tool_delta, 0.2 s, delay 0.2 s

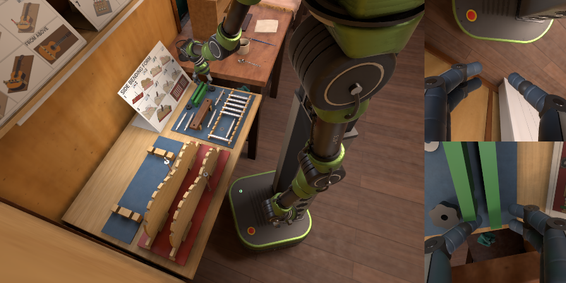R -160 1001 1097, -11 99 5, -91 -12 39, 34, tips 0 -26 146, 12 25 147, -12 25 146. L 211 1185 324, 0 100 0, 98 0 18, 34, tips 0 26 146, 12 -25 147, -12 -25 147. Base. Camera 1846, -8 83 56, 99 10 0

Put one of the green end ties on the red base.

R534500500500500500501t500499500i500500500m500500500 L500500500500500500501t500500500i500500500m500500500
